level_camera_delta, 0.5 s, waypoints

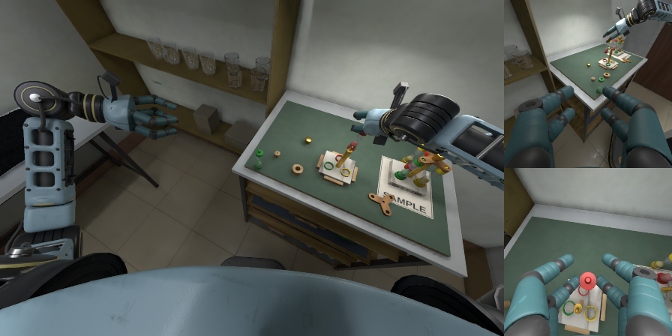R 351 362 387, 21 70 68, 96 -1 -29, 38, tips 18 -27 131, 19 27 131, -19 18 132, -19 -18 132. L -214 303 349, 88 41 25, 30 -5 -95, 39, tips 19 28 131, 19 -27 131, -19 -27 131, -19 27 131. Base. Camera 552, 0 84 54, 100 0 0

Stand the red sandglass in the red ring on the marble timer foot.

R484539494499499501499i500500500m500486495r500513495 L500500500500500500499t500500500i500501500m500501500r500499500 B500500500
